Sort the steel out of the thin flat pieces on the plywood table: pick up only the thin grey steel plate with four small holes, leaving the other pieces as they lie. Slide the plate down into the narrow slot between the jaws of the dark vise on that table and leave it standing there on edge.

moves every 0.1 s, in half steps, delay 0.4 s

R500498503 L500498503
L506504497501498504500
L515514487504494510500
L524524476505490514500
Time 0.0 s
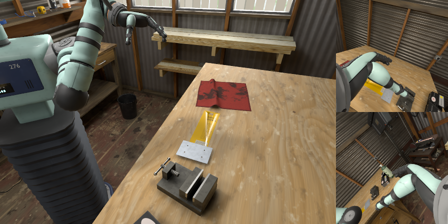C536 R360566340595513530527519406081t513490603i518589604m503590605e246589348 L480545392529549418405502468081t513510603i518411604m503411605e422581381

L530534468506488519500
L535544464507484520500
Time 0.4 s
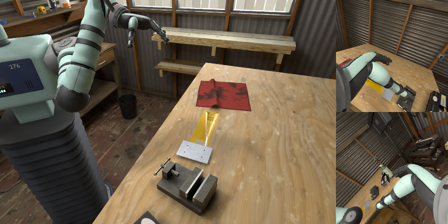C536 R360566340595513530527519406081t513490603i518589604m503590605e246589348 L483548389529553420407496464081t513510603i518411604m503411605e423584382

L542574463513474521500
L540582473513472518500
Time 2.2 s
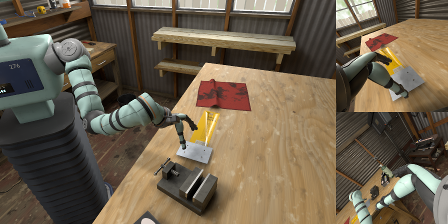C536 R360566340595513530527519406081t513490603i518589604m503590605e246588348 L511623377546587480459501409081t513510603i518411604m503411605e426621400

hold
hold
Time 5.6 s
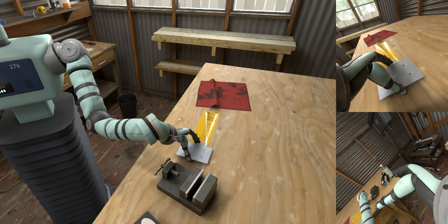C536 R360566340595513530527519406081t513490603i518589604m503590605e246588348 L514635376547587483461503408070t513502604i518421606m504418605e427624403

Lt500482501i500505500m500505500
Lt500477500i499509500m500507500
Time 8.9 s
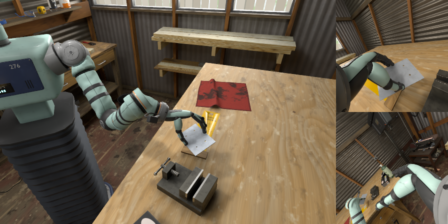C536 R360566340595513530527519406081t513490603i518589604m503590605e246588348 L513613370547579462414531459060t512496605i518427606m504420605e435633421

L498486491522528486500e533492537
L498486489522528486500
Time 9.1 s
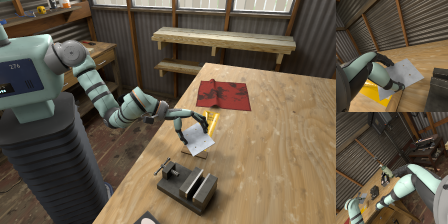C536 R360566340595513530527519406081t513490603i518589604m503590605e246588348 L513612368547580463412538471060t512496605i518427606m504420605e438634425

L498486489524528484500
L498486489524526484500
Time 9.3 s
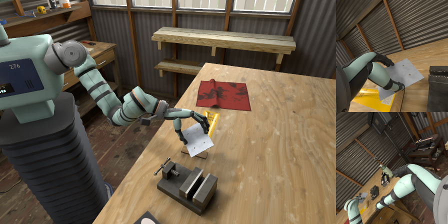C536 R360566340595513530527519406081t513490603i518589604m503590605e246589348 L513611367548580464412546485060t512496605i518427606m504420605e441633429

L498486489524526484500
L496488487525526483500
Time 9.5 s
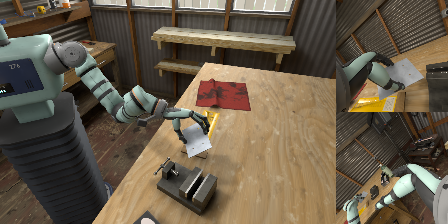C536 R360566340595513530527519406081t513490603i518589604m503590605e246588348 L513610366549581466414551498060t512496605i518427606m504420605e444632433

L496488487525526483500
L496488487525526483500
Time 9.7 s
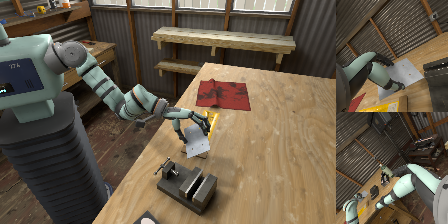C536 R360566340595513530527519406081t513490603i518589604m503590605e246588348 L513609364550581469418556512060t512496605i518427606m504420605e447631436

L496488487526526485500
L498488486525526486500
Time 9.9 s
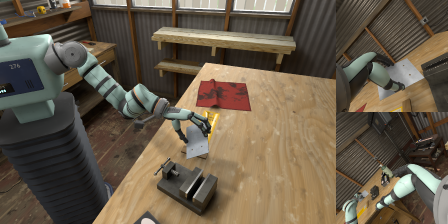C536 R360566340595513530527519406081t513490603i518589604m503590605e246589348 L513608362552580472424559526060t512496605i518427606m504420605e450629438

L498488486524526484500e531464520
L495490486525526483500e531462520
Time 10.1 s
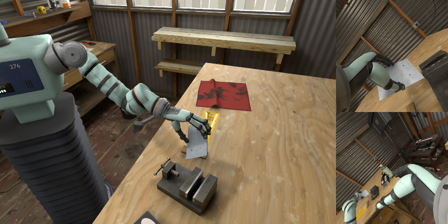C536 R360566340595513530527519406081t513490603i518589604m503590605e246589348 L513607361555579474431561539060t512496605i518427606m504420605e454626441

L495490486526526485500
L497490484525526486500
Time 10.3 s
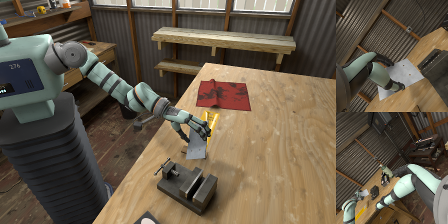C536 R360566340595513530527519406081t513490603i518589604m503590605e246589348 L513606359557579477439560552060t512496605i518427606m504420605e457623443

L495490483524526484500
L495490483524526484500
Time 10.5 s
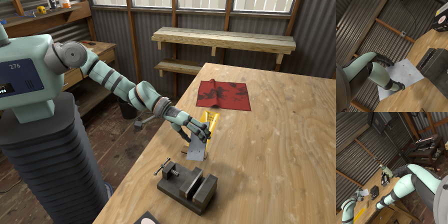C536 R360566340595513530527519406081t513490603i518589604m503590605e246588348 L512605357560577479448558563060t512496605i518427606m504420605e460619445

L495490483524528484500
L497490481524528484500
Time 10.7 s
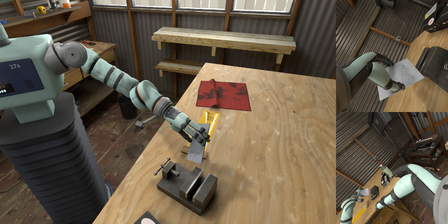C536 R360566340595513530527519406081t513490603i518589604m503590605e246589348 L512605355563576481458553573060t512496605i518427606m504420605e463615446

L497492481522528486500
L495492480521530487500
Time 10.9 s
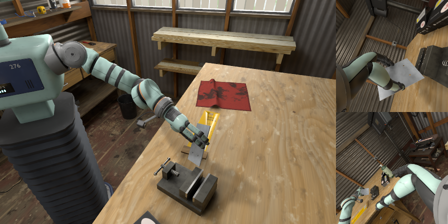C536 R360566340595513530527519406081t513490603i518589604m503590605e246589348 L512604353565573481469548582060t513496605i518427606m504420605e465611447

L495494480519532486500
L495494480518532484500
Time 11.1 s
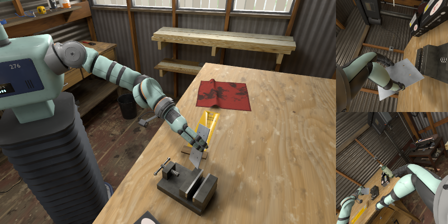C536 R360566340595513530527519406081t513490603i518589604m503590605e246589348 L512604351568571481481542589060t513496605i518427606m504420605e467607447

L495494480518532484500
L495496480515532484500
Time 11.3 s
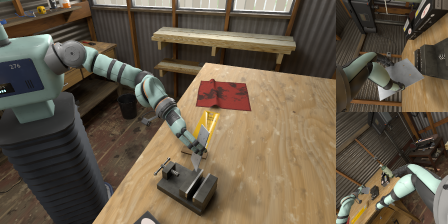C536 R360566340595513530527519406081t513490603i518589604m503590605e246589348 L512603348570569480493534594060t513496605i518427606m504420605e469602447

L495498480514532482500
L495500480511534482500
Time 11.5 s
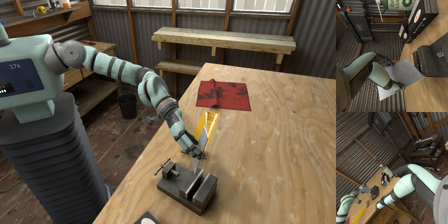C536 R360566340595513530527519406081t513490603i518589604m503590605e246588348 L512603346571566477506527596060t513496605i518427606m504420605e470599447

L495504483508534482500
L495504486505532479500
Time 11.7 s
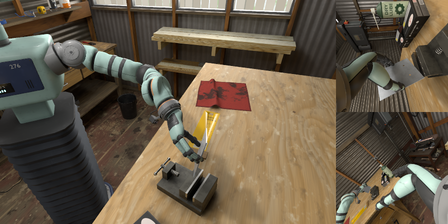C536 R360566340595513530527519406081t513490603i518589604m503590605e246588348 L512603343572564472519520596060t513496605i518427606m504420605e471596446

L496504490504526480500
L496504496502518485500
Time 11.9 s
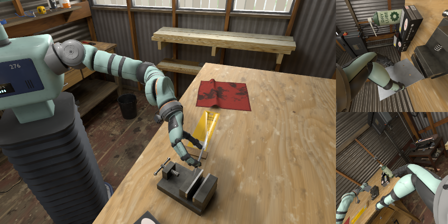C536 R360566340595513530527519406081t513490603i518589604m503590605e246588348 L511603340572560466532513594060t513496605i518427606m504420605e471593445

L496500498500510492500
L497498500500506497500
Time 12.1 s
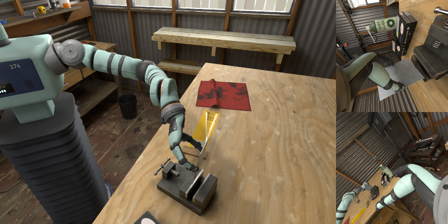C536 R360566340595513530527519406081t513490603i518589604m503590605e246588348 L511604338572556459545508589060t513496605i518427606m504420605e471593445

hold
hold
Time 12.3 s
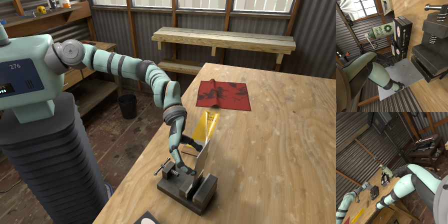C536 R360566340595513530527519406081t513490603i518589604m503590605e246588348 L511605336572552453553503585060t513496605i518427606m504420605e471593445

hold
hold
